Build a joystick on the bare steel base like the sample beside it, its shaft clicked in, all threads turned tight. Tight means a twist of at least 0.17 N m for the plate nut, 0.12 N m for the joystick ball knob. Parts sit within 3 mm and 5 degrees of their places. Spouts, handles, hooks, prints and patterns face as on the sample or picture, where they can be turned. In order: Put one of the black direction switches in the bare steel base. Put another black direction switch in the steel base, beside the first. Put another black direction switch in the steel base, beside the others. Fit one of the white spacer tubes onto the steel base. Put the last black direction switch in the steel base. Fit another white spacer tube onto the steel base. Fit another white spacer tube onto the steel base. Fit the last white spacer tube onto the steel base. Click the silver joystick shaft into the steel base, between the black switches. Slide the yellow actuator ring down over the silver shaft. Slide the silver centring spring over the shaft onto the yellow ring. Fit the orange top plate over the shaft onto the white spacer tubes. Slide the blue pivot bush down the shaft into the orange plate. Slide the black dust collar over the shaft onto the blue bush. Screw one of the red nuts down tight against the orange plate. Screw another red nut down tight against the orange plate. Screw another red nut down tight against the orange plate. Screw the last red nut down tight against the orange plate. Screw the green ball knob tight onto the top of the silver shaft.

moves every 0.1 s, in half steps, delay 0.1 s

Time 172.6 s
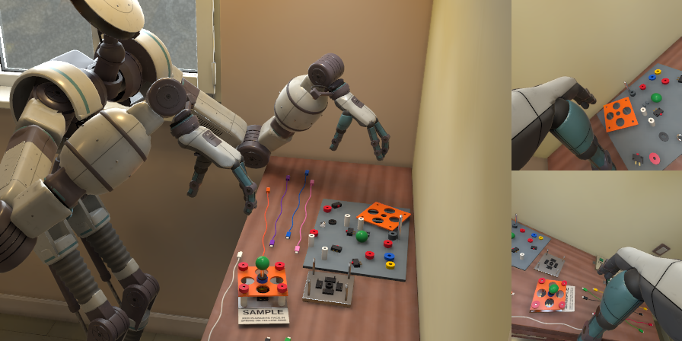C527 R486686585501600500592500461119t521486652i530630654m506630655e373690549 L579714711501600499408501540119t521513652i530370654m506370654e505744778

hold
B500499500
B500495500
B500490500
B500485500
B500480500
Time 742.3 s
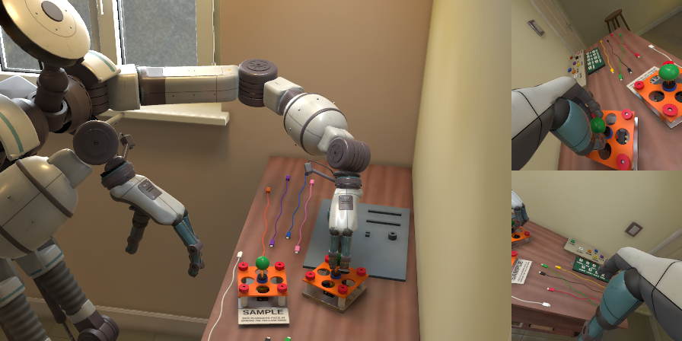C527 R461686527501600500592500461119t521486652i530630654m506630655e349691491 L553737602500600499500501600029t521467653i534416655m508418654e506669727

L498500501500438500500t501503500i500496500m500496500e493438517
L497500499500440500500t500507500i500494500m500492500
L497500499499440498500e497460499
L496504499499440498500m501496500e499490503
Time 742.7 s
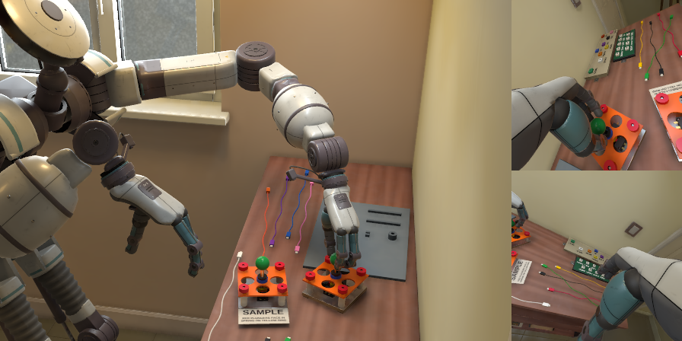C527 R461686527501600500592500461119t521486652i530630654m506630655e349690491 L553737602499600499458501591039t522471653i534412655m508412654e504658731

L498504501500436500500
L500502500500434500500
L499500498501430497500
L497500497503424497500
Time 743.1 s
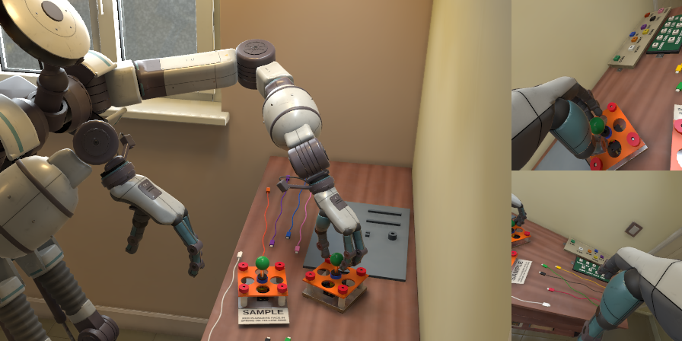C527 R461686527501600500592500461119t521486652i530630654m506630655e349691491 L552738602499600498423500564043t522474653i534410655m509410654e504656730

L497498497502418499500e510494437
L499500496502412499500
L499502498504408499500e508492408
L499502496504406499500
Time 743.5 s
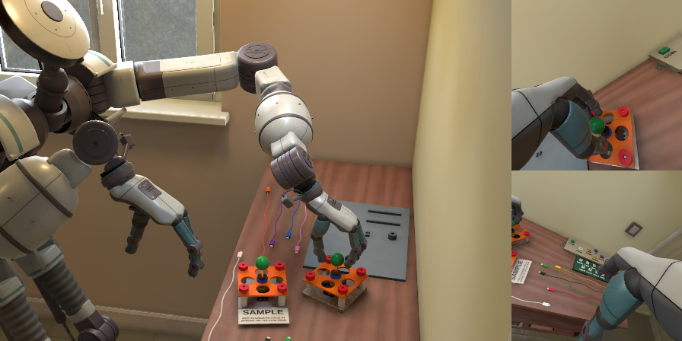C527 R461686527501600500592500461119t521486652i530630654m506630655e349691491 L552738602499600498401500511043t522474653i534410655m509410654e506655720

L499498496504404499500e503502393
L499502496504404501500e498500386
L499500498504406501500
L501500497504410501500e492516399
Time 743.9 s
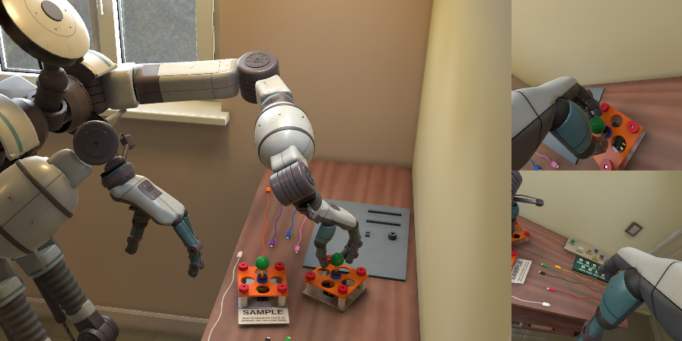C527 R461686527500600500592500461119t521486652i530630654m506630655e349691491 L552738601500600499415499448043t522474653i534410655m509410654e507655700

L500504500504418501500t500498500i500502500m500501500e490514410
L500502500504434501500t500499500i500501500e486492424
L500502500503454501500t500493499i499503499m499503499e487482445
L500498500503474501500t500499500i500501500m500501500
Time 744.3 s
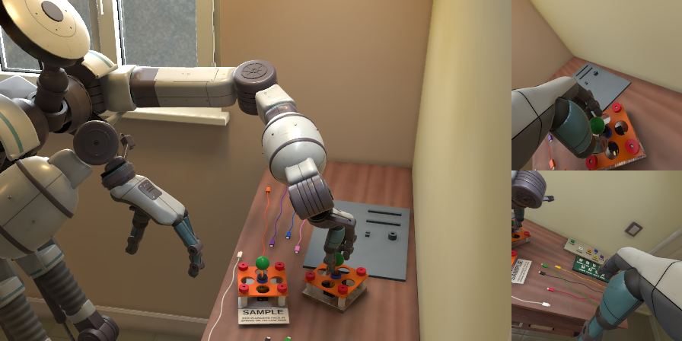C527 R461686527500600500592500461119t521486652i530630654m506630655e349691491 L553739602500600501452500412041t522473653i534411655m509410654e505657684

hold
Lt500493499i500504500m500503500
Lt500501500i500501500m500500501
Lt500499500i500501500m500501500
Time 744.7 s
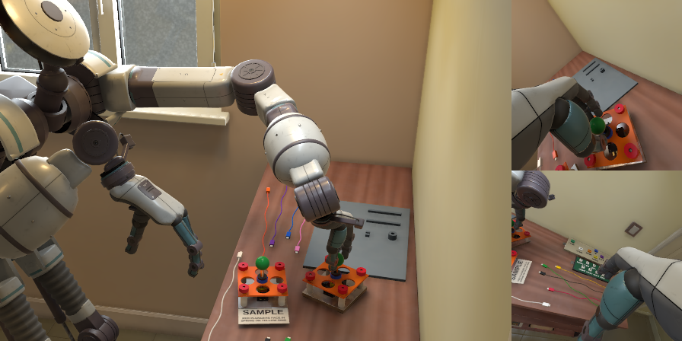C527 R461686527501600500592500461119t521486652i530630654m506630655e349691491 L553739602499600501458501409034t522468653i534414654m509413654e504655679

L500500500500506500500t500491499i499505499m500505499
L499498498500520500500t502477494i499512497m499512496
L498498501497538499500t500502500i500500501m500501500e505476532
L498498501497558499500t499500500i500501500m500500501
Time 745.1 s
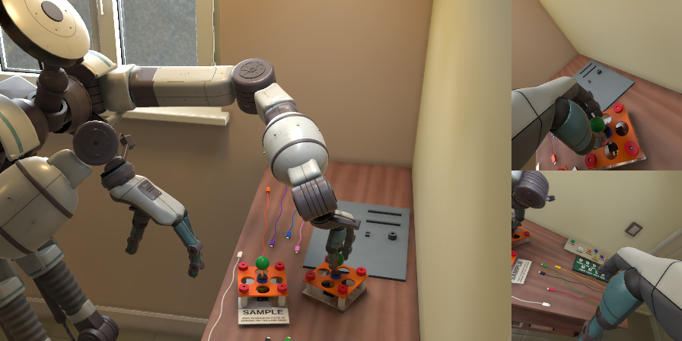C527 R461686527501600500592500461119t521486652i530630654m506630655e349691491 L552739601499600502450501413026t522463652i534416654m509417653e504655680

L499496503498576501500t501487496i499508498m500506498
L497498503500588500500t503470491i498515496m499514495e507474587
L499500503500592500500t504467488i498517495m499516494e504474596
L499498504498594501500t503469489e502478601
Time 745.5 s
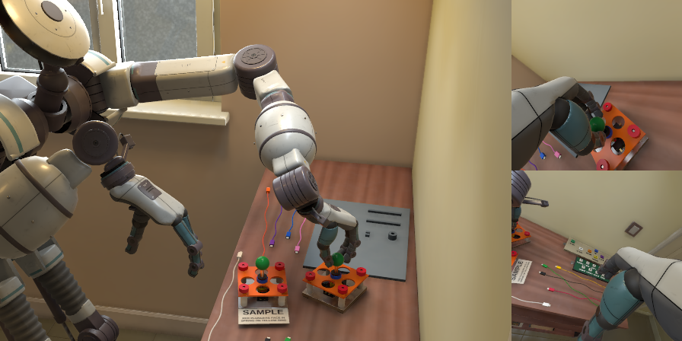C527 R461686527501600500592500461119t521486652i530630654m506630655e349691491 L552738602500600501413501451025t522463652i534417654m508417654e505649693

L501498504498594501500t503471490
L503498503498596501500t502474491i498515496m500513495e497498605
L503498503498594501500t502476492i498514496m500512496e494502593
L505498502496590501500t502478493i498512496m500511496
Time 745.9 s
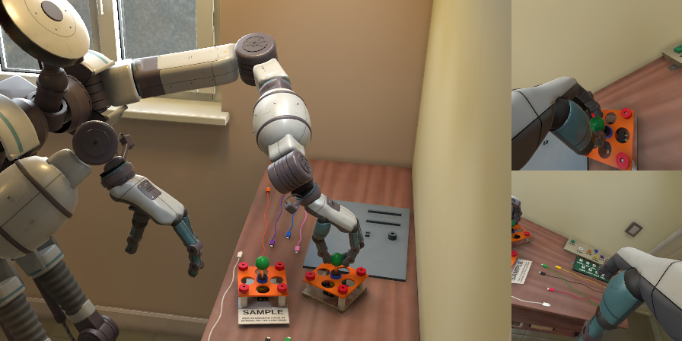C527 R461686527501600500592499461119t521486652i530630654m506630655e349691491 L552738602501600501401500515025t522463652i534417654m508418654e505647712

L505498502496582501500t501480494i499511497m500509497e493510570
L505498502496576501500t501481495
L504498501498568501500t501482495i499510498e494506538
L504498499496564501500t501483495m500508497
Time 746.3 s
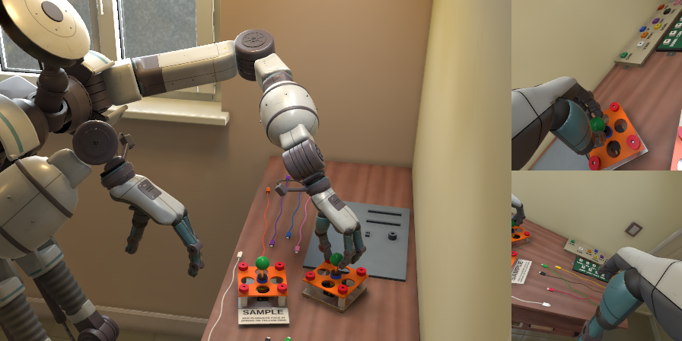C527 R461686527501600500592499461119t521486652i530630654m506630655e349691491 L552738602501600500425500566025t522463652i534417654m508418654e504648726

L504500499496560501500i498509498
L504500499498558501500t501484496m500507498
L504500499499556503500t501485496i499508498
L503500497499558503500e506578506
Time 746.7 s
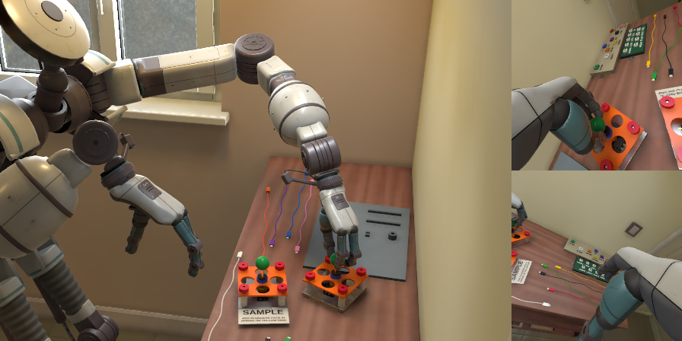C527 R461686527501600500592499461119t521486652i530630654m506630655e349691491 L552738602501600499458501591026t522464653i533417655m508418654e504652730

L504500499499562503500m500506498
L502500499499564503500t501485496i499507498
L501500497499564503500
L501502497499554503500t500486496e506538462
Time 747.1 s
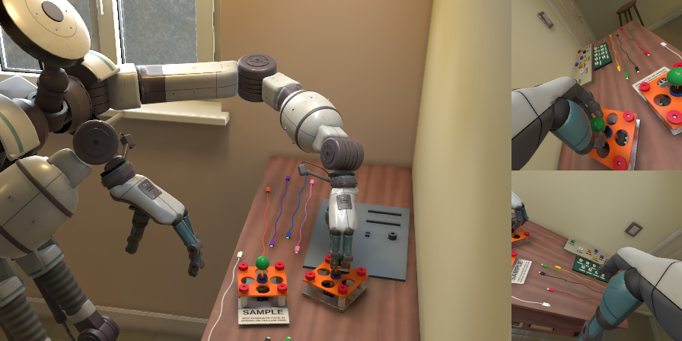C527 R461686527501600500592499461119t521486652i530630654m506630655e349691491 L553738603500600499499501600026t522464653i534417655m508418654e505666730

L501502497499540503500t500489497i499506498m500504498
L499500498501512502500t500496499i500502499m500502499
L497500499501484502500t499500500i500499500m500499500
L497498499501458502500t500501500
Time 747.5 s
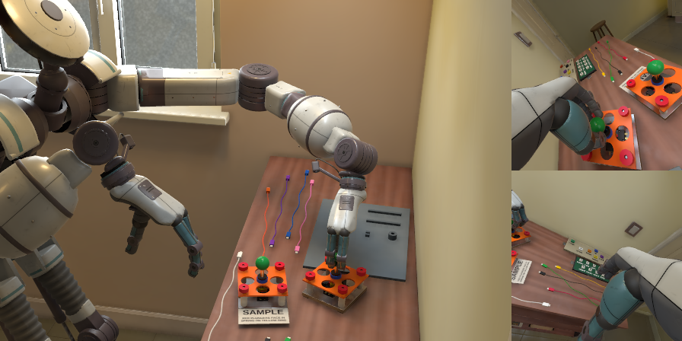C527 R461686527501600500592500461119t521486652i530630654m506630655e349690491 L553738603500600498519502598027t521465653i534417654m508417654e506671724

L497498499500444500500i500499500m500499500e494456536
L497498499500438500500t501500500i500498500m500499500
L497498499500436500500t501502500i500497500m500497500
L499500498498438501500t501507500i500494500m500494500
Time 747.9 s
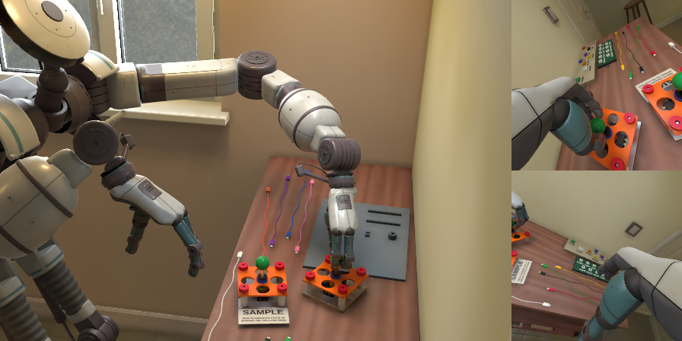C527 R461686527501600500592500461119t521486652i530630654m506630655e349691491 L553738602499600499482501598030t521467653i534415654m508416654e505664730

L497500499500440500500t501509500
L498502501500440500500t500506500e497472499
L497500499499438498500
L498504501499434498500
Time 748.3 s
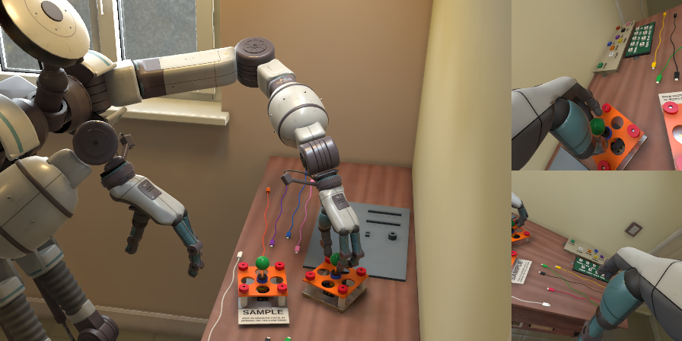C527 R461686527501600500592500461119t521486652i530630654m506630655e349691491 L552738602499600499443501582044t522474653i534410654m508411654e504655731

L499500498502430499500m501499500
L499502498502426499500
L499500498502420499500
L497502499504414499500e509494429
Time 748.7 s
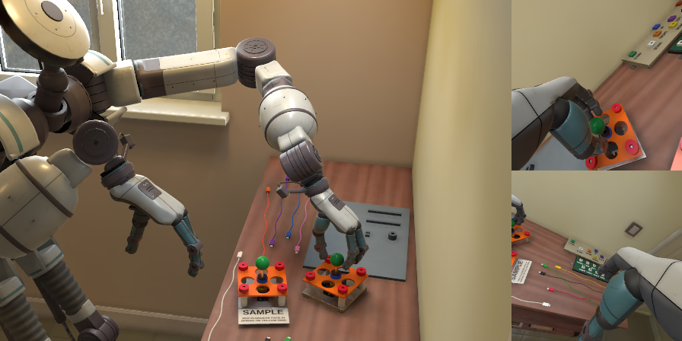C527 R461686527501600500592500461119t521486652i530630654m506630655e349691491 L552738602499600498411500545044t521475653i534410654m509410654e505654727

L497500497504408499500
L499500496504406499500e507498400
L499502496504404499500
L501502497504404501500e499498388
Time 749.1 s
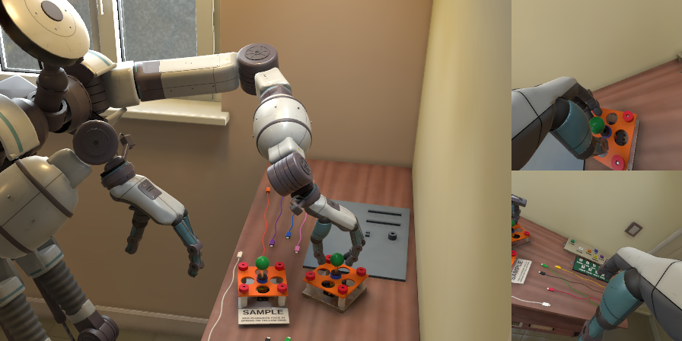C527 R461686527500600500592500461119t521486652i530630654m506630655e349691491 L552738602500600499401500484044t521475653i534410654m509410654e507654712

L499502496504404501500e494496386
L501498497504408501500
L499502498504414501500
L500502500503428501500t500497500i500503500m500503500e491518425
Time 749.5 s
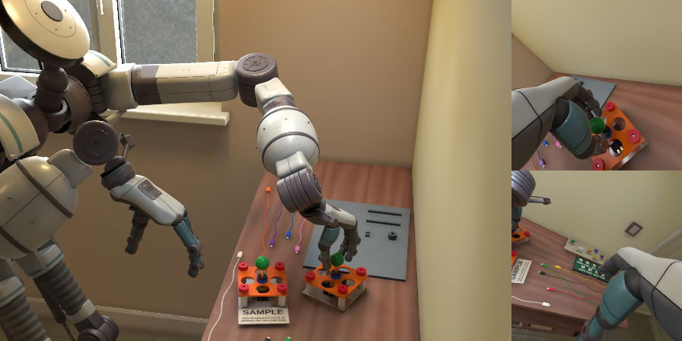C527 R461686527500600500592500461119t521486652i530630654m506630655e349691491 L552738601500600500431500428044t521475653i534410654m509410654e506655692

L498504501503448501500t500496500i499501500m500502500e489496438
L500500500503468501500t501484497i499507499m499507498
Lt500499500i500502500m500502500
Lt500496500i500503500m500503500
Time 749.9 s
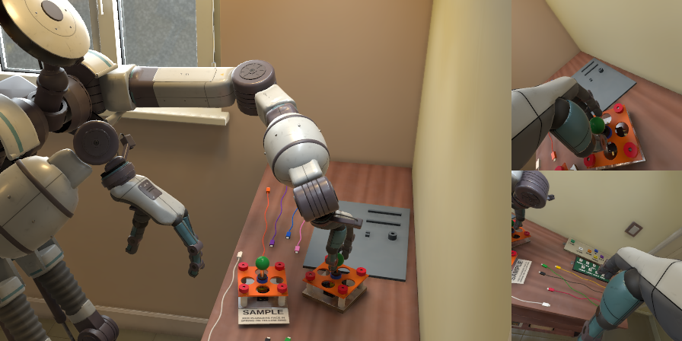C527 R461686527501600500592500461119t521486652i530630654m506630655e349690491 L553739601499600501458500409032t522466652i533414654m509414653e504656680

Lt501489498i499506499m500506499
Lt501491498i499504499m500505499
L500500500500504500500t499504501i500498501m500500501e500492500
L500496500500514500500t500496500i500502500m500501500e501484508
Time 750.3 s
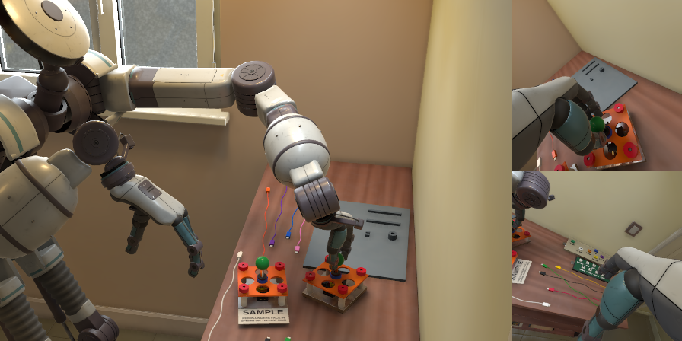C527 R461686527501600500592500461119t521486652i530630654m506630655e349690491 L552739601499600501458501409028t522464652i533416654m509417653e504656680

L498494501500530500500t502482495i499509498m499508497
L498496501500552500500t502475493i499513497m499511496
L499498503500572500500t501483495i499509498m500509497e507470568
L499496503498586501500t501482494i499510497m500509497
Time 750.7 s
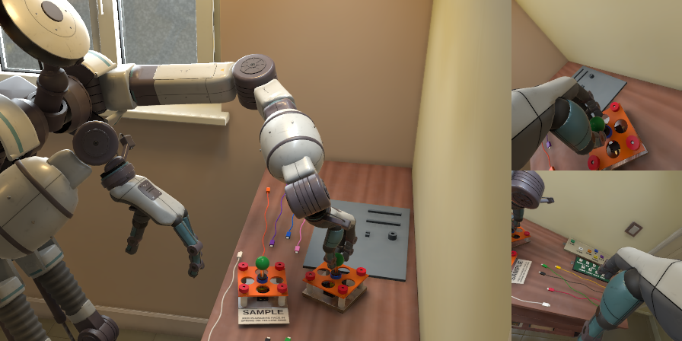C527 R461686527501600500592500461119t521486652i530630654m506630655e349691491 L552739601499600501436501423025t522463652i533416654m508418653e505653684

L499496504498592501500t502480494i499511497m500510497e505470594
L501498504498594501500t502476493i499514497m500513496
L501496504497594499500t502474492i499514497e500488604
L501496504497594499500t502475492e497496607
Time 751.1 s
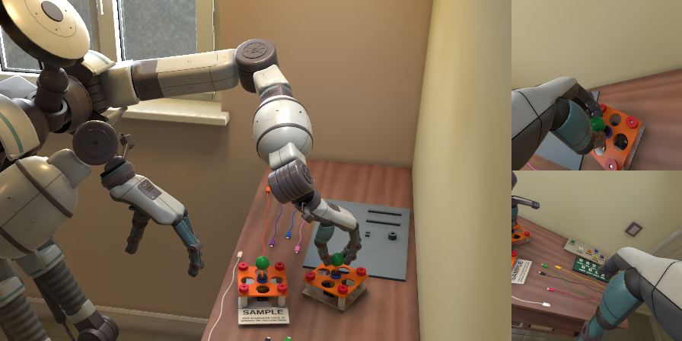C527 R461686527501600500592499461119t521486652i530630654m506630655e349691491 L552739602500600501403500476025t522463652i534417654m509418654e506648701

L503498503498594501500t502477493i498511497m499511496e494496598
L503498501498592501500t501481494i498510497m499509496
L503498501496586501500t501484495i498508498m499508497e492508575
L504498501496578501500t501486496i499508498m500507497
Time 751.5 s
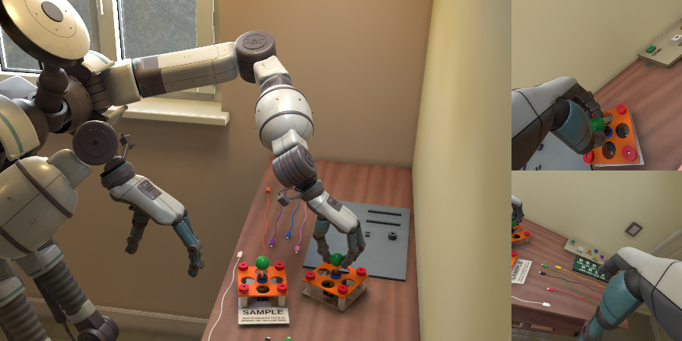C527 R461686527501600500592500461119t521486652i530630654m506630655e349691491 L552738602501600501408501540025t522463653i534417654m509418654e505647719

L504498501497572503500t501487497i499507498m500506498
L504498499499566503500e496512531
L504498499498560501500
L502498499498558501500
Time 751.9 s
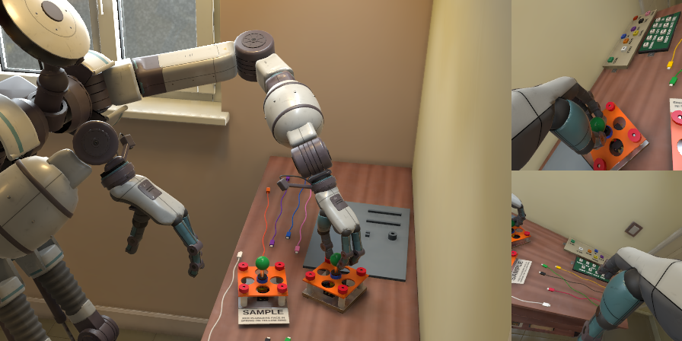C527 R461686527501600500592500461119t521486652i530630654m506630655e349691491 L552738602500600500438500578026t522464653i534417654m509418654e504649728

L502498499497556503500
L504498499497558503500e505570509
L502498499498562501500t501487496
L502498499500564500500
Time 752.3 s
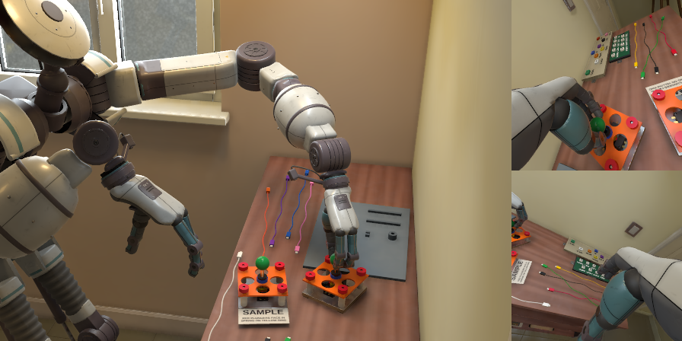C527 R461686527501600500592500461119t521486652i530630654m506630655e349691491 L553738602500600499474501596026t522464653i534417654m509418654e504657731

L501500497500566500500
L499500498499558503500
L500500500499546503500t500485496
L499498498501522502500t500493498i500503499m500503499
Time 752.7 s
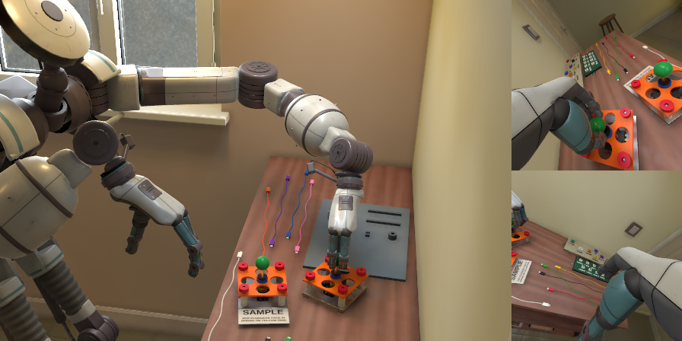C527 R461686527501600500592500461119t521486652i530630654m506630655e349691491 L553738603500600498515502599026t522464653i534417654m509418654e506670727

L497498499501492502500t500501500i500499500m500500501
L497498499502464499500m500499500e496470525
L498496501500446500500m500499500
L497496499500438500500t501500500i500499500m500499499
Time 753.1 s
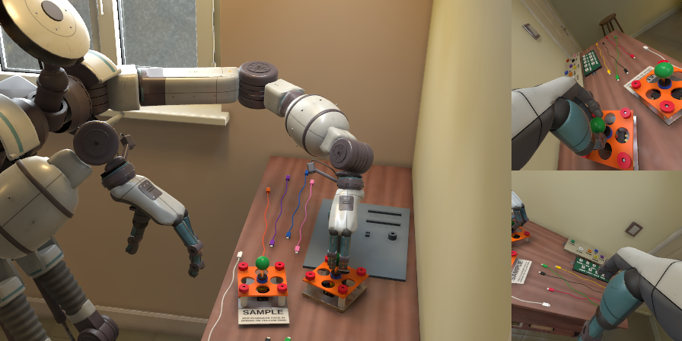C527 R461686527501600500592500461119t521486652i530630654m506630655e349691491 L553738602499600499506501600029t521466653i534416654m509417655e506670726

L497500499500438500500t501501500i500498500m500498500e493442524
L497500499499438498500t501506500i500494500m500494500
L497500499499440498500t501508500m500493500
L496502499500440500500t500507500m500495500e497474503
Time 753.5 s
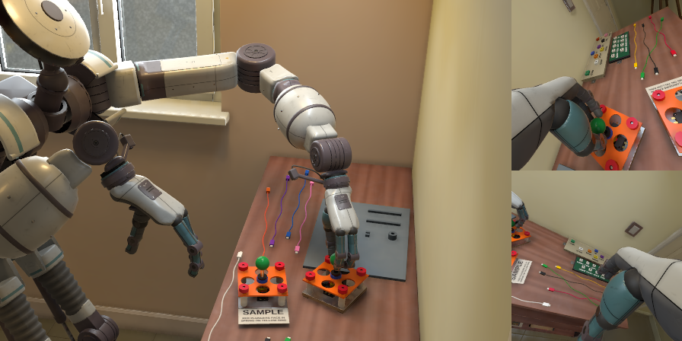C527 R461686527501600500592500461119t521486652i530630654m506630655e349691491 L553738602499600499464501593036t522469653i534412654m509414654e505659731

L497502499500438500500t499503500i500499500
L498504501500434500500
L500498500501432497500
L497500499502428499500
